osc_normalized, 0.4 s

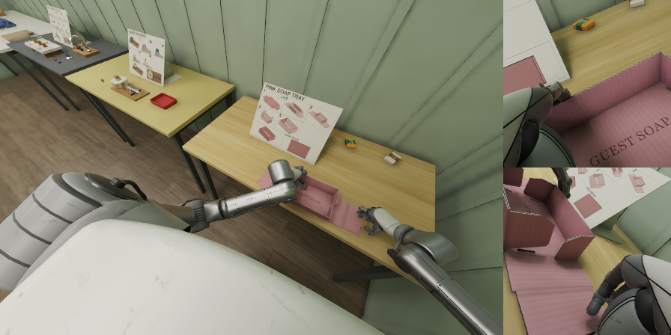R 529 -278 818, 13 11 -98, 75 64 17, 18, tips 16 26 122, 17 75 123, 7 47 81, -10 43 72. L 536 18 839, -11 -24 -96, -99 10 9, 104, tips 6 40 114, 25 -142 112, 6 -143 112, -11 -143 108. Base. Camera 114 32 1524, 52 27 -81, 46 -89 0

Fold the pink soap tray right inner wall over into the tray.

[0.057, 0.013, -0.074, 0.001, -0.002, 0.042, 0.64, 0.000, 0.000, 0.000, 0.000, 0.000, 0.000, 0.000, 0.000, 0.000, 0.000, 0.000, 0.000, -0.002, -0.001, 0.001, 0.000, 0.000, 0.000, -1.00, 0.000, -0.009, 0.002, 0.000, 0.000, 0.000, 0.000, 0.000, 0.000, 0.000, 0.000, 0.000, 0.000, 0.000, 0.000]
